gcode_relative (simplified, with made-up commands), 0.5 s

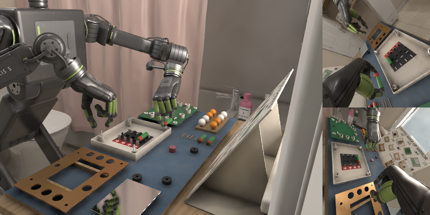R 443 -172 140, -1 0 -100, 71 70 -1, 9, tips 15 29 124, 16 64 125, 6 44 75, -10 40 66, -21 39 60. L 512 60 85, 21 1 -98, 0 100 1, 30, tips 15 -14 124, 15 -74 125, 6 -44 64, -10 -41 58, -22 -41 52. Base. Camera 894 -661 423, -46 82 -34, 87 50 3

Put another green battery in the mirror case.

T1 G91 G1 X-0.2 Y-0.4 Z0.1 A0.0 B0.0 C0.0 S9.8
T2 G91 G1 X-69.5 Y-55.7 Z-14.7 A0.0 B0.0 C0.0 S15.2
T2 M100 (thumb) 0.6 -3.4 -0.3
T2 M100 (index) 0.1 4.9 -1.5
T2 M100 (middle) 0.0 0.2 -1.0
T2 M100 (ring) -0.4 -2.1 -1.8
T2 M100 (little) -0.3 -0.9 -1.0
